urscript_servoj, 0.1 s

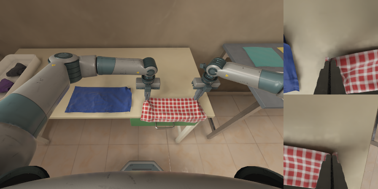R joints 65 55 -85 102 -108 78 -131, 561 -348 843, 0 0 -100, -1 -100 0, 2. L joints 73 11 -97 89 -107 80 -99, 560 -34 842, -1 0 -100, -1 -100 0, 2. Torso joints 787. Base. Head 0 55. Camera 129 -2 1501, 57 0 -82, 0 -100 0
servoj([1.1269, 0.9559, -1.4873, 1.7851, -1.8894, 1.3559, -2.2781]) # right
rq_move(251) # right
servoj([1.2708, 0.1892, -1.6946, 1.5608, -1.8623, 1.3928, -1.7357]) # left
rq_move(250) # left
set_torso([0.787])
set_base([0.000, 0.000, 0.0000])
set_head([0.0014, 0.9587])

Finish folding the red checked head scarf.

servoj([1.1342, 0.9117, -1.4834, 1.6893, -1.8795, 1.3446, -2.3297]) # right
rq_move(255) # right
servoj([1.2706, 0.1670, -1.6915, 1.4620, -1.8542, 1.3733, -1.8095]) # left
rq_move(255) # left
set_base([0.000, 0.000, -0.0004])
set_head([0.0043, 0.9585])
